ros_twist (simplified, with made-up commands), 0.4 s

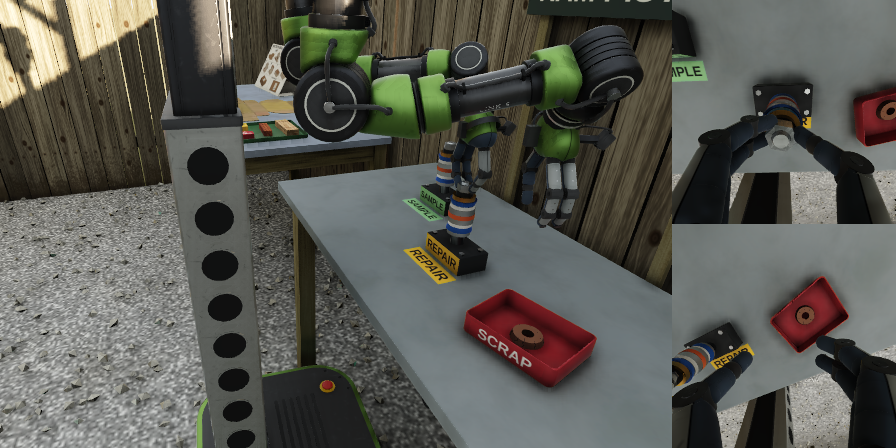R 396 -275 227, 0 -2 -100, -25 -97 2, 69, tips 0 -44 146, 12 43 146, -12 42 147. L 400 -66 185, 0 1 -100, -3 -100 -1, 19, tips 0 17 144, 12 -15 145, -12 -21 146. Base. Camera -107 -807 520, 25 86 -45, 96 -27 2

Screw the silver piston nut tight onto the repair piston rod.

right_twist: {linear: {x: 0.000, y: 0.000, z: 0.000}, angular: {x: 0.00, y: 0.00, z: 0.00}}
right_gripper: {position: 0.069}
right_thumb: {thumb_x: 0.000, thumb_y: 0.000, thumb_z: 0.000}
right_index: {index_x: 0.000, index_y: 0.000, index_z: 0.000}
right_middle: {middle_x: 0.000, middle_y: 0.000, middle_z: 0.000}
left_twist: {linear: {x: -0.002, y: 0.002, z: 0.030}, angular: {x: 0.00, y: 0.00, z: 0.00}}
left_gripper: {position: 0.005}
left_thumb: {thumb_x: 0.000, thumb_y: 0.078, thumb_z: 0.051}
left_index: {index_x: 0.000, index_y: -0.053, index_z: 0.027}
left_middle: {middle_x: 0.000, middle_y: -0.075, middle_z: 0.040}
cmd_vel: {linear: {x: 0.000, y: 0.000}, angular: {z: 0.000}}
